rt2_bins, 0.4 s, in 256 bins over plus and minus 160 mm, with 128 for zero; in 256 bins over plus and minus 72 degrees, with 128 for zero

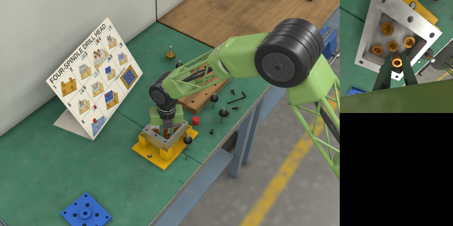R 878 -51 78, 0 0 -100, -79 -61 0, 24. Base. Camera 426 695 1202, 33 -57 -75, -86 -51 0

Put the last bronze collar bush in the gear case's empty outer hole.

0 128 128 121 128 128 128 223 128 128 128
